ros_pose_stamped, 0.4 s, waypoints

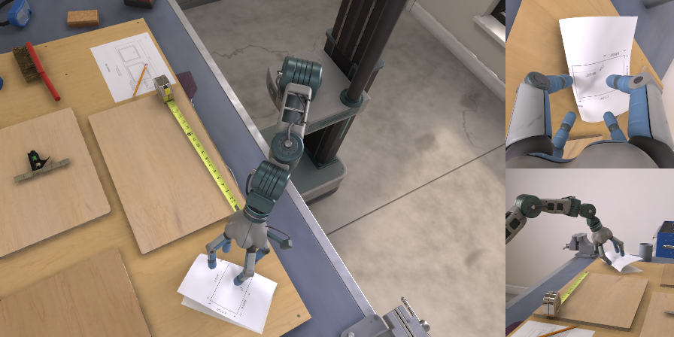R 621 539 99, 46 27 -85, 88 -30 38, 84, tips 0 -52 157, 51 0 158, 0 52 157, -51 0 158. Camera 773 768 1037, -30 -41 -86, -88 47 8
pose: {position: {x: 0.6210, y: 0.5388, z: 0.0989}, orientation: {x: 0.758, y: 0.591, z: 0.275, w: 0.034}}
gripper: {position: 0.0843}
thumb: {thumb_x: 0.0000, thumb_y: -0.0518, thumb_z: 0.1575}
index: {index_x: 0.0515, index_y: 0.0000, index_z: 0.1578}
middle: {middle_x: 0.0000, middle_y: 0.0515, middle_z: 0.1573}
ring: {ring_x: -0.0514, ring_y: 0.0000, ring_z: 0.1576}

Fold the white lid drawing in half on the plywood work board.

pose: {position: {x: 0.6398, y: 0.5495, z: 0.1542}, orientation: {x: 0.747, y: 0.582, z: 0.318, w: 0.039}}
gripper: {position: 0.1063}
thumb: {thumb_x: 0.0000, thumb_y: -0.0656, thumb_z: 0.1576}
index: {index_x: 0.0655, index_y: 0.0000, index_z: 0.1579}
middle: {middle_x: 0.0000, middle_y: 0.0656, middle_z: 0.1574}
ring: {ring_x: -0.0655, ring_y: 0.0000, ring_z: 0.1577}
